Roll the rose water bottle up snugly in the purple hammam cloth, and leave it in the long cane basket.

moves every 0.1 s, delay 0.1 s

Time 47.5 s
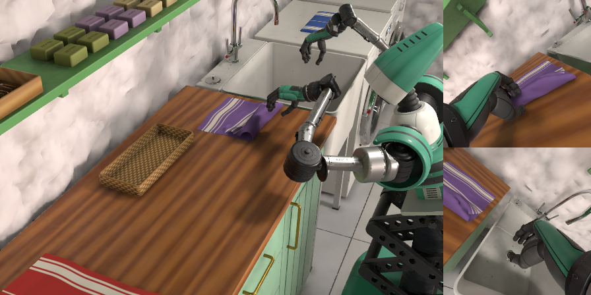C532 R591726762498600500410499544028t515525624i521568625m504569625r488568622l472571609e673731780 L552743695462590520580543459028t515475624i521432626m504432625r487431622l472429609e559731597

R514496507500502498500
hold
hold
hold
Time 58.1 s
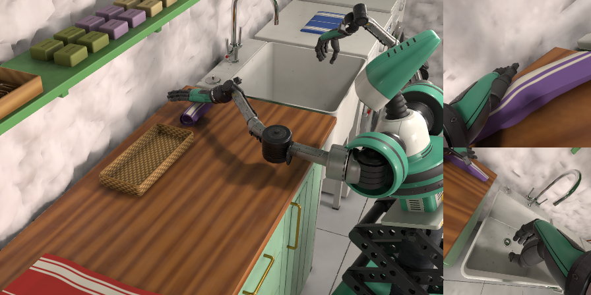C532 R600725760500600500420500560028t515525624i521568625m504569625r488568622l472571609e683731762 L475764733465591521581540458030t557398576i527359601m505347601r482355597l460378585e544738633

L518456496506509484500t498499499
L522454496507512479500t499499499
L521461497507511480500
L516471498506509484500
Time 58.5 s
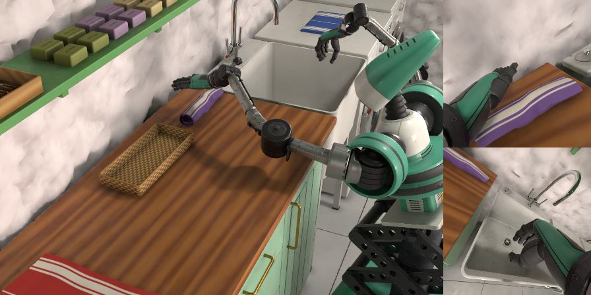C532 R600725760500600500420500560028t515525624i521568625m504569625r488568622l472571609e683731762 L483747732492595532583524450029t556396575i527359600m505347601r482355597l460377585e543731630

L509484499503505491500
hold
hold
hold
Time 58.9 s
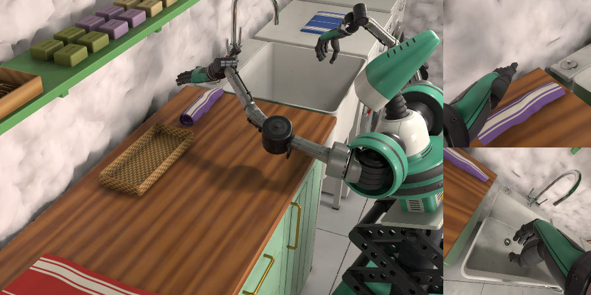C532 R600725760500600500420500560028t515525624i521568625m504569625r488568622l472571609e683731762 L486743732501594534583518447029t556396574i527359600m505347601r482355597l460377585e544730631

hold
hold
L500501499
hold
L499500499
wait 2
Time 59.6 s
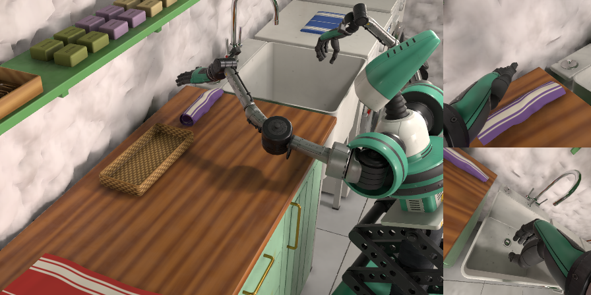C532 R600725760500600500420500560028t515525624i521568625m504569625r488568622l472571609e683731762 L485743732501594534583518447029t556396574i527359600m505347601r482355597l460377585e544730631

Li500496495
Lt507505502i500499499m500501502
Lt521527517i498511511m499510510r501504504l500500501
Lt517556535i496525520m499526519r502513512l503503505
Lt488582545i495527519m499533519r504528520l507510511
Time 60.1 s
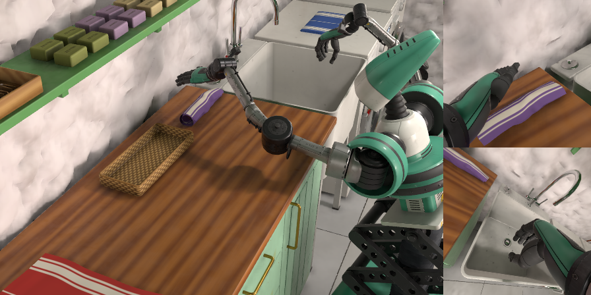C532 R600725760500600500420500560028t515525624i521568625m504569625r488568622l472571609e683731762 L485743732501594534583518447037t571410583i525364606m504353608r483357600l460377585e544730631

Lt443590533i497524514m500531513r504524516l510516515
Lt444563515i498514507m500519506r503522511l508512510
Lt461532501m500513502r502513505l504506505
Lt487512497l502504503
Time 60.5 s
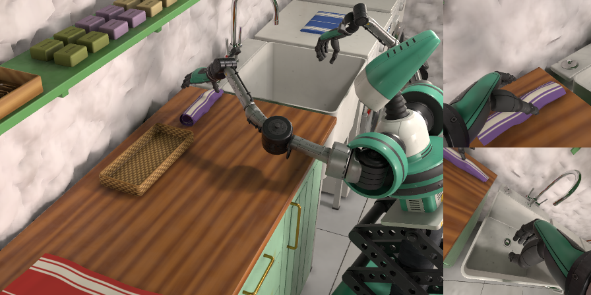C532 R600725760500600500420500560028t515525624i521568625m504569625r488568622l472571609e683731762 L485743732501594534583518447096t523505625i521392623m504388625r487387620l471393600e544730631

Lt495499500i500502501m500505500r500505501l501503502
L500503499t498494501i500505501m500506500r500507501l502505503
L499507499t499494501i500505501l501504502
L498514498500499500500i500505500m500505500r500505500
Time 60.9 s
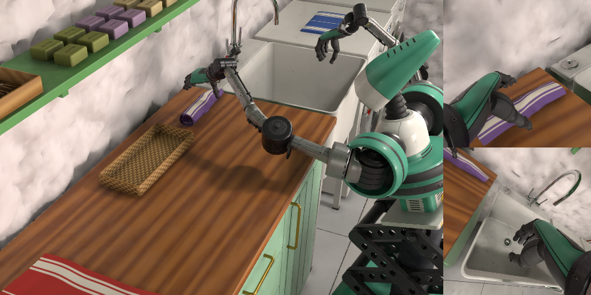C532 R600725760500600500420500560028t515525624i521568625m504569625r488568622l472571609e683731762 L485744732501594534583518447093t515506625i521399625m504397625r488397622l472397603e543731630

L497519498500498500500i500501500m500501500r500504500l500503501
L498522498t500491501i500504501m500502500l500502501
L499522499t500501500i501500500m500501500l500498500
L499520499t500494501i500504500m500502500l500501501
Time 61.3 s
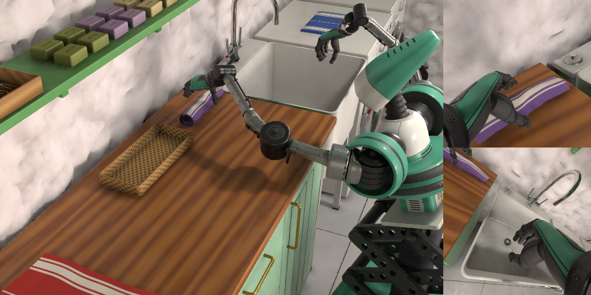C532 R600725760500600500420500560028t515525624i521568625m504569625r488568622l472571609e683731762 L485751731500594534584518449084t515500625i521403626m504400625r488401622l472401605e542736628

L499518499t500504499i500498499l500497499
L500513500t500499500i500499500l500502501e499503497
L501508500t500504499i500498500m500501500
L501503500
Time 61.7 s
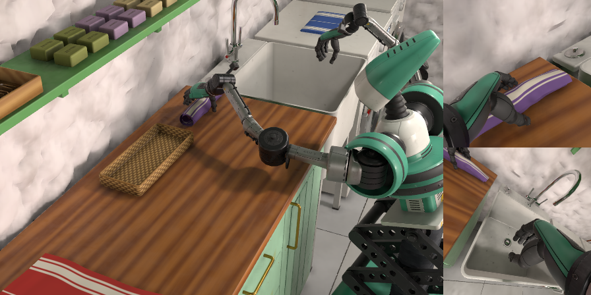C532 R600725760500600500420500560028t515525624i521568625m504569625r488568622l472571609e683731762 L484758731501594534584518448085t515502625i521402626m504401625r488401622l472401605e541738627

hold
hold
Lt499500500i500501500m500502500r500501500l500502501
L500501500t499494500i500506500m500507500r500507500l500507503
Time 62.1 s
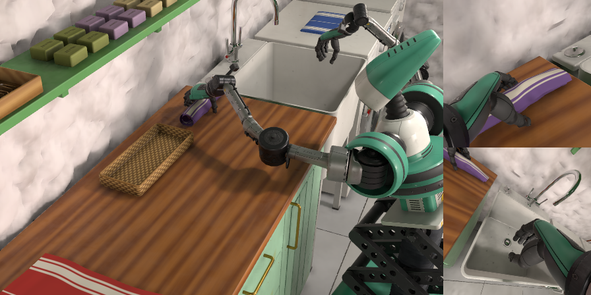C532 R600725760500600500420500560028t515525624i521568625m504569625r488568622l472571609e683731762 L484759731501594534584518448085t516503625i521403626m504402625r488402622l472403606e541738627

L500501500500499500500t499489500i500511500m500512500r500511500l500511503
Li500510500m500512500r500511500l500511502
Lt500490500i500510500m500512500r500512500l500511500
Lt500490500i500511500m500512500r500512500l500512500
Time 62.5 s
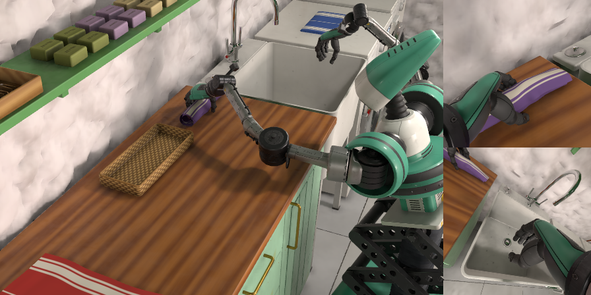C532 R600725760500600500420500560028t515525624i521568625m504569625r488568622l472571609e683731762 L484759731501594534584518449063t515493625i521414626m504416625r488415622l472417609e541738627

Lt500490500i500511500m500512500r500512500l500511500
Lt500490500i500511500m500511500r500511500l500506500
Lt500490500i500506500m500505500r500505500l500503500
Li500507500m500504500r500504500
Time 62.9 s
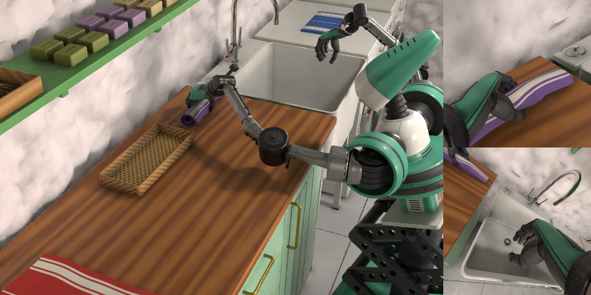C532 R600725760500600500420500560028t515525624i521568625m504569625r488568622l472571609e683731762 L484759731501594534584518449044t515485625i521424626m504428626r488428622l472427609e541738627

Lt500491499i500508499m500504499r500505500l500505500
Lt501479495i500515497m500509498r500507500l500506500
Lt501477495i500516497
Lt500483497i500512498m500506498
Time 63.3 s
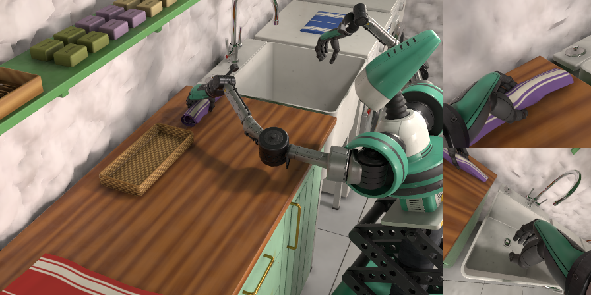C532 R600725760500600500420500560028t515525624i521568625m504569625r488568622l472571609e683731762 L484759731501594534584518449042t516485625i521426626m504429626r488432622l472431609e541738627

hold
Lt500482497m500506498
Lt500480496i499512497
Lt500483498i499511498m500505499
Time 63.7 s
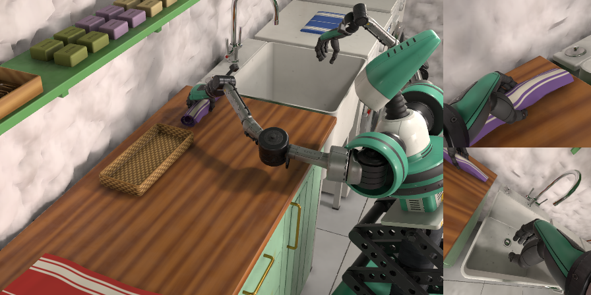C532 R600725760500600500420500560028t515525624i521568625m504569625r488568622l472571609e683731762 L484759731501594534584518449042t516485624i521426626m504430625r488432622l472432609e541738627

hold
Lt500481497i500511498
Lt500479496i500512497m500506498
hold
Lt501479496i500513497
Lt501478496
Lt501476495i500514497m501507498
Lt501473495i500515497
Lt501470493i500517496m501508497
hold
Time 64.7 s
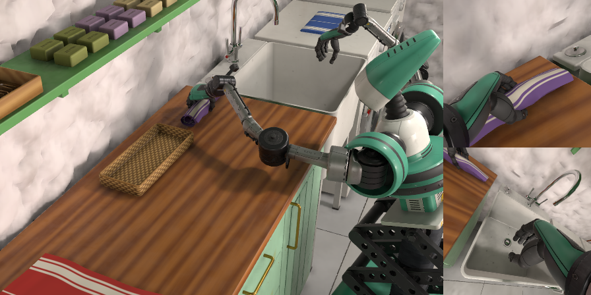C532 R600725760500600500420500560028t515525624i521568625m504569625r488568622l472571609e683731762 L484759731500594534584518449041t516484624i521427626m504430625r488433622l472432609e541738627

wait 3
L501498499
L501497499
Lr500506498
hold
hold
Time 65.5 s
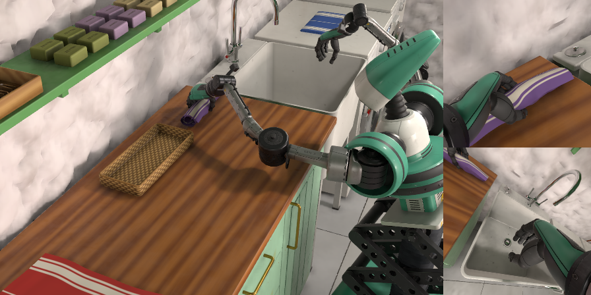C532 R600725760500600500420500560028t515525624i521568625m504569625r488568622l472571609e683731762 L484759731501594534584518449041t516484624i521427626m504430625r487433622l472432609e541738626

hold
hold
Lr501505499
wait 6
L501496500
L501492500
L501484500t501470493i500518496m500509498r500505498
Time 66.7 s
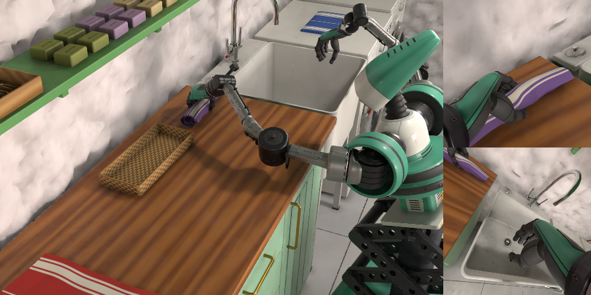C532 R600725760500600500420500560028t515525624i521568625m504569625r488568622l472571609e683731762 L484758731501594534584518449040t516484624i521427626m504430625r488433622l472432609e541737627

L501476499t501468492
L501468499i499519495m500510497
L500464497500501500500t502467491i499519495l501503500
L497467490
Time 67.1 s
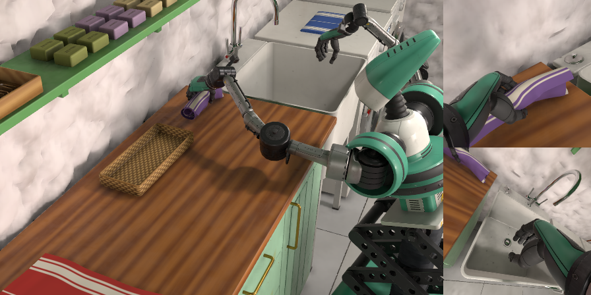C532 R600725760500600500420500560028t515525624i521568625m504569625r488568622l472571609e683731762 L484747731501594534584518449040t516484624i520427626m504431625r487433622l472432609e543732629

L492474481500500501500
L486484468
L482490459501500501500e488502466
L479495454501500501500e489506461
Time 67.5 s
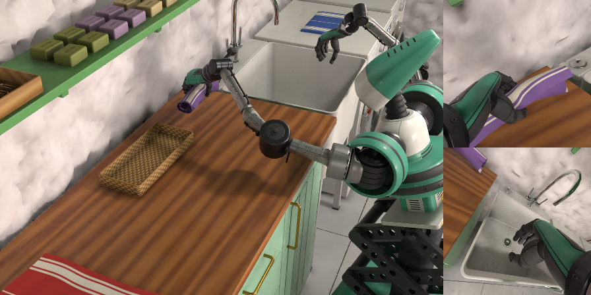C532 R600725760500600500420500560028t515525624i521568625m504569625r488568622l472571609e683731762 L479740719499594535584519449040t518483624i520427626m504431625r487433622l472433610e540731621

L479497453501500502500e490506462
L479497454e494506465
L479498453500500501500e496504467
L479497453501500501500t500468492
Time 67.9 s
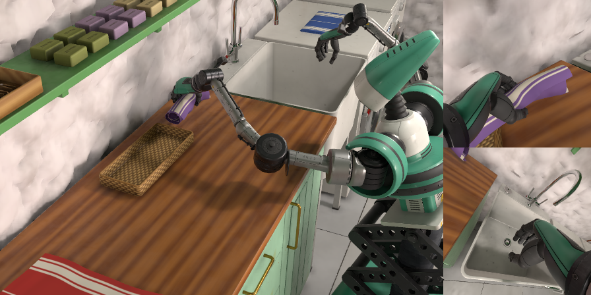C532 R600725760500600500420500560028t515525624i521568625m504569625r488568622l472571609e683731762 L470739701497593536584522450040t518483624i520427626m504431625r487433622l472433610e537733607

L479497453501500502500
L480498453
L480498454500500501500
L479497454
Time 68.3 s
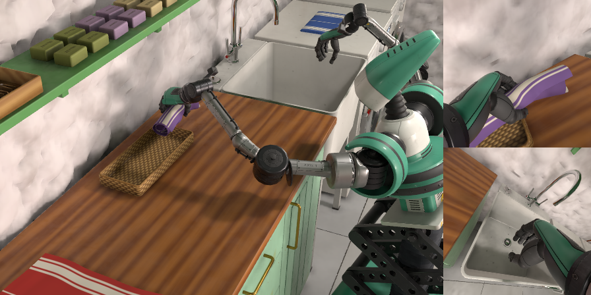C532 R600725760500600500420500560028t515525624i521568625m504569625r488568622l472571609e683731762 L461739682495593537583524450040t518484624i520427626m504431625r487433622l472433610e537735595

L479498454501500501500t500469492
L480500455
L481501457500500501500e504499482
L483502460500500501500
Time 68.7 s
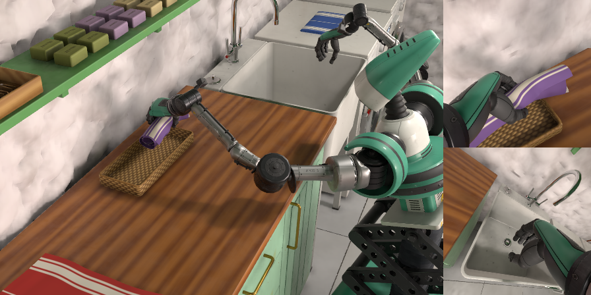C532 R600725760500600500420500560028t515525624i521568625m504569625r488568622l472571609e683731762 L452740664494593537583525450040t518484624i520427626m504431625r487433622l472433610e537736588

L483503462
L484505465
L486505468
L490503475
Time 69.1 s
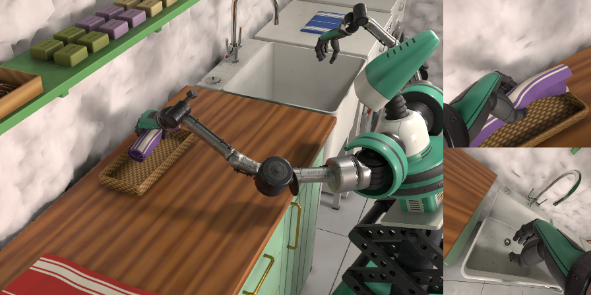C532 R600725760500600500420500560028t515525624i521568625m504569625r488568622l472571609e683731762 L445742649494593537583525450040t518484624i520427626m504431625r487433622l472433610e538736585

L493501483
L497499492
hold
hold
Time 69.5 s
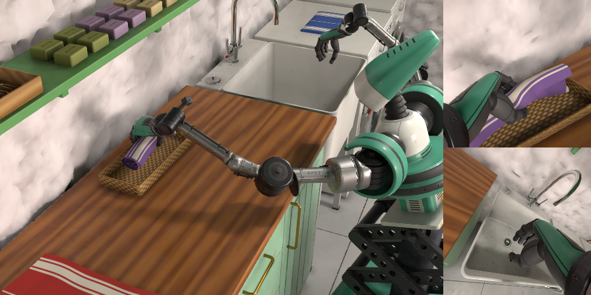C532 R600725760500600500420500560028t515525624i521568625m504569625r488568622l472571609e683731762 L443743645494593537583525450040t518484624i520427626m504431625r487433622l472433610e538736584

hold
hold
hold
hold
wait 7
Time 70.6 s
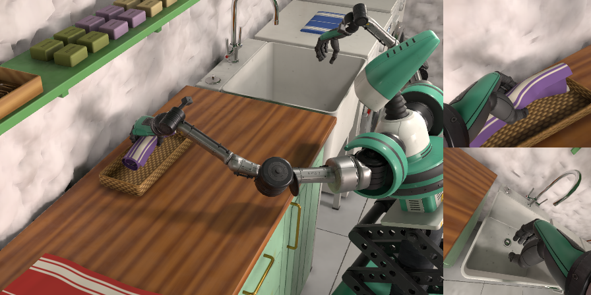C532 R600725760500600500420500560028t515525624i521568625m504569625r488568622l472571609e683731762 L443743645494593537583525451040t519484624i520427625m504431625r487433622l472433610e538736584

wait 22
Lt499468492
hold
hold
hold
hold
hold
hold
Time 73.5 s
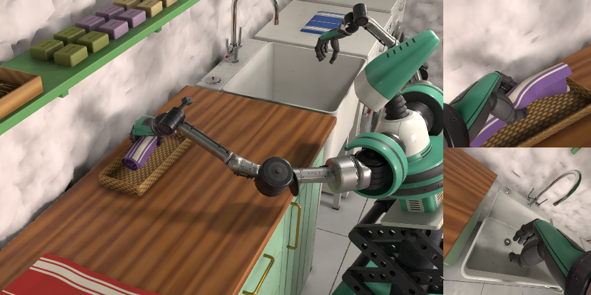C532 R600725760500600500420500560028t515525624i521568625m504569625r488568622l472571609e683731762 L443743645494593537583525451040t519484624i520427625m504431625r487433622l472433610e538736584

hold
hold
hold
hold
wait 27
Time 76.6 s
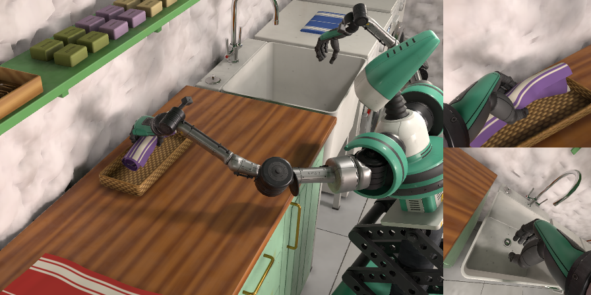C532 R600725760500600500420500560028t515525624i521568625m504569625r488568622l472571609e683731762 L443743645494593537583525451040t519484624i520427625m504431625r487433622l472433610e538736584

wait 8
Le501494497
Le503490494
L501497500e503487494
L501497500501500500500e504490494
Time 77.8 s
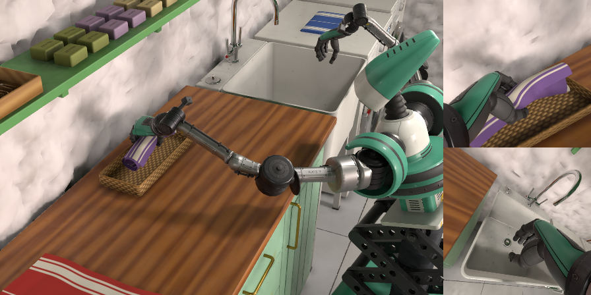C532 R600725760500600500420500560028t515525624i521568625m504569625r488568622l472571609e683731762 L443743645494593537583525450040t519484624i520427625m504431625r487433622l472433610e539733583

Le503489495
Le504488495
L501498500e504488496
Le502489498
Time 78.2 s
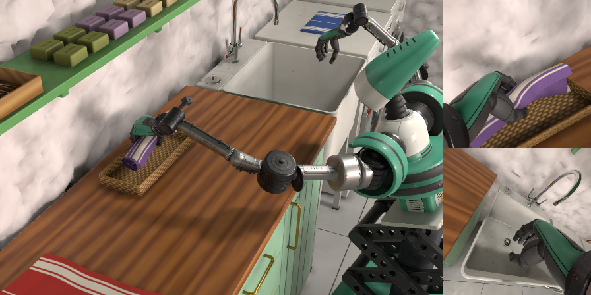C532 R600725760500600500420500560028t515525624i521568625m504569625r488568622l472571609e683731762 L443743645494592538583526451040t519484624i520427625m504431625r487433622l472433610e540728581

Le503488498
L501498500e503489498
Le502488499
hold
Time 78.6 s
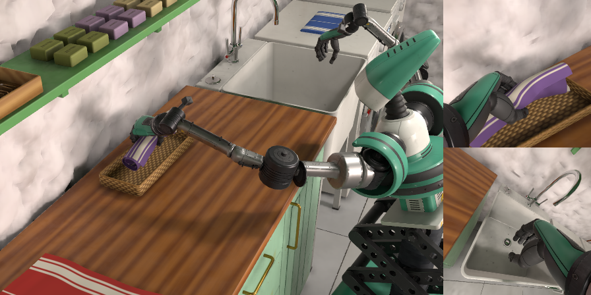C532 R600725760500600500420500560028t515525624i521568625m504569625r488568622l472571609e683731762 L444743645494593537583525451040t519484624i520427625m504431625r487433622l472433610e541724580

L500497500
Lt499469492
hold
hold
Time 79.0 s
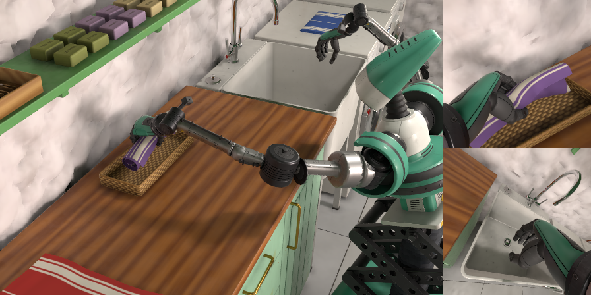C532 R600725760500600500420500560028t515525624i521568625m504569625r488568622l472571609e684731762 L443743645494593537583525451040t519484624i520427625m504431625r487433622l472433610e541723581

hold
hold
hold
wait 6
L501502500
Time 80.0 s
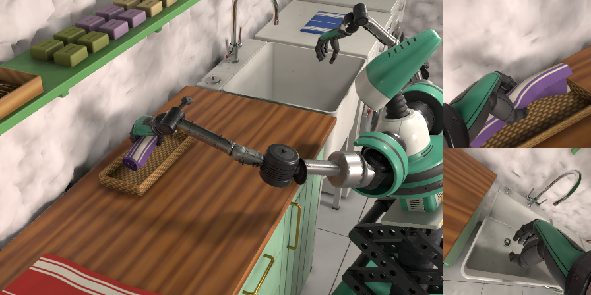C532 R600725760500600500420500560028t515525624i521568625m504569625r488568622l472571609e684731762 L443743645494593537583525451040t519484624i520427625m504431625r487433622l472433610e541723581

L501507500
L501514499
L501519499500500501500e501505491
L501523499e500506492
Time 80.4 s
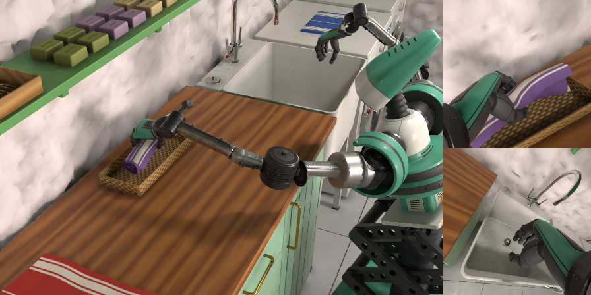C532 R600725760500600500420500560028t515525624i521568625m504569625r488568622l472571609e684731762 L444749645494593537583526451040t519484624i520427625m504431625r487433622l472433610e541725578

L500521500e502506494
L500516500
L501511500
L502508500
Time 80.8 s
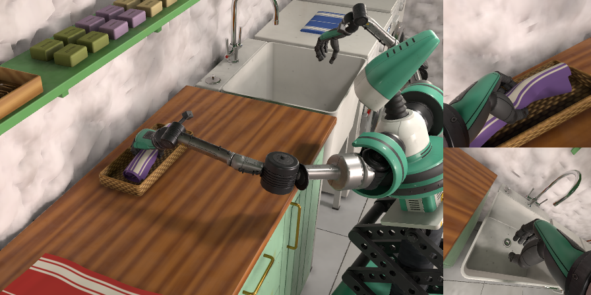C532 R600725760500600500420500560028t515525624i521568625m504569625r488568622l472571609e683731762 L444757645493592538583526451040t519484624i520427625m504431625r487433622l472433610e541728577

L500504500
Lr500504499
L500500499t499468492
hold
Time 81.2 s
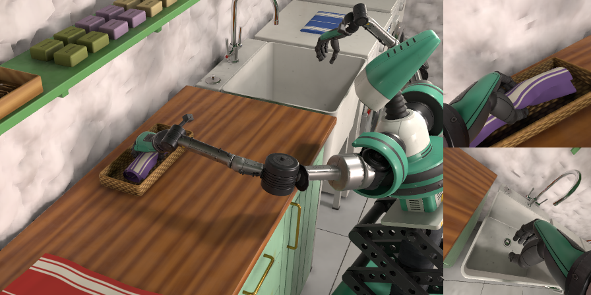C532 R600725760500600500420500560028t515525624i521568625m504569625r488568622l472571609e683731762 L443758645493593537583526450040t519484624i520427625m504431625r487434622l472433610e541728577

hold
Lr501504499
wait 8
L501500500
Lt498474494i500514497m500505498r500500499l500499500
L500499500t497491499i501500500m500493500r500489501l500490501
Lt496508500i501487500m500485500r500481500l499481500
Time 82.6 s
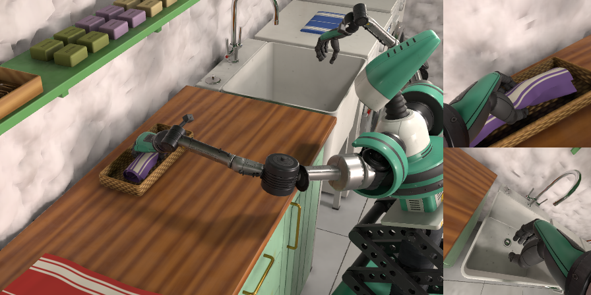C532 R600725760500600500420500560028t515525624i521568625m504569625r488568622l472571609e683731762 L444758645493593537583526451041t518483624i520426626m504429625r487430622l472430610e541728576

L500499500t497513500i501484499m500484500r500484501l499481499
Lt498516500i500485499m500486500r500487499l501488498
Lt499514500i500493500m500493500
Lt499511499i500499500
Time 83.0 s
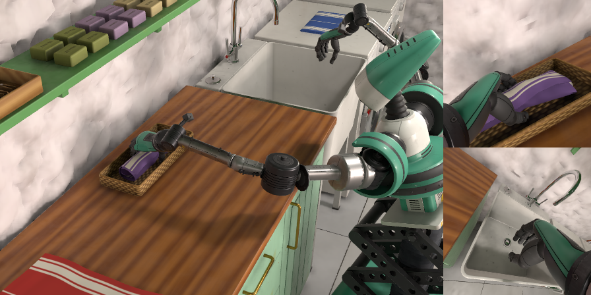C532 R600725760500600500420500560028t515525624i521568625m504569625r488568622l472571609e683731762 L444757645493592538583526451069t516494625i521409625m504411625r487411622l473411609e541728577

Lt499509499
Lt498507499
L500502500i500501500
L500501500
L499501500
L499500500t498504500
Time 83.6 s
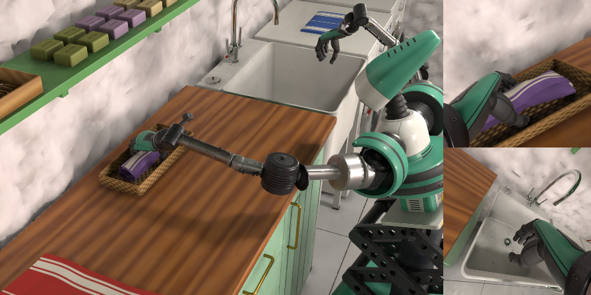C532 R600725760500600500420500560028t515525624i521568625m504569625r488568622l472571609e683731762 L443757645494592537583526451073t515499624i521411625m504411625r487410621l473411609e541728577

Lt498502500
L500500500t498500500
L499499500
L499495500t499498500
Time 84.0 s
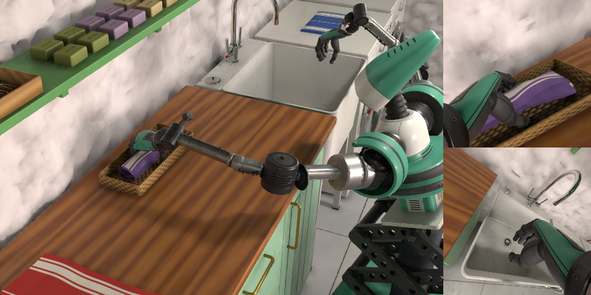C532 R600725760500600500420500560028t515525624i521568625m504569625r488568622l472571609e683731762 L443757645493593537583526451075t514500624i521411625m504411625r487410621l473411609e541728578

L500490500t500497500
L502481499t501496500
L504472499
L509466496
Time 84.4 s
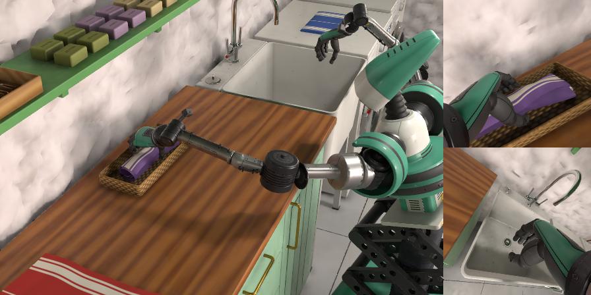C532 R600725760500600500420500560028t515525624i521568625m504569625r488568622l472571609e683731762 L443750645493592537583526451071t514497624i521411625m504411625r487410621l473411609e541726578

L517466492500500499500
L528469486499500497500e512487476
L539473481497501495500
L547476476497501494500
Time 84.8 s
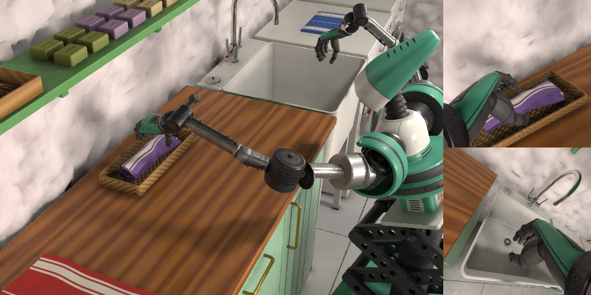C532 R600725760500600500420500560028t515525624i521568625m504569625r488568622l472571609e683731762 L454737640496593536584523450070t514496624i521411625m504411625r487410621l473410609e546721569

L551477475497500493500
L551478475497500493500e514512471
L549479476496501493500e513513477
L539484479497501494500e509512484
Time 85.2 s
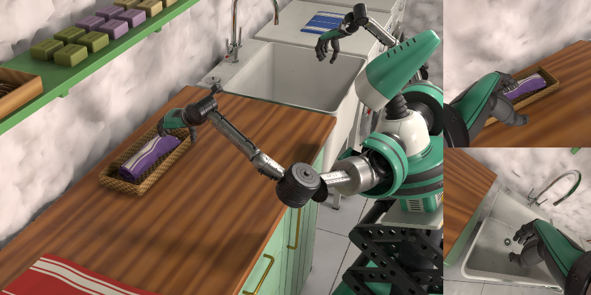C532 R600725760500600500420500560028t515525624i521568625m504569625r488568622l472571609e683731762 L474728630504594533585514450070t514496624i521411625m504411625r487410621l473410609e553726556

L528488486498501496500
L515494493
L506497497
hold
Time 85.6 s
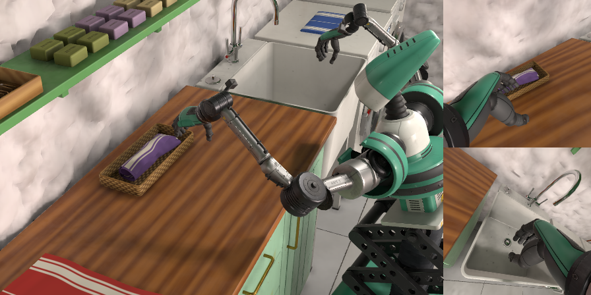C532 R600725760500600500420500560028t515525624i521568625m504569625r488568622l472571609e683731762 L482725627507595531586510449070t514496624i521411625m504411625r487410621l473410609e555728553

hold
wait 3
L501501500
hold
L500500500
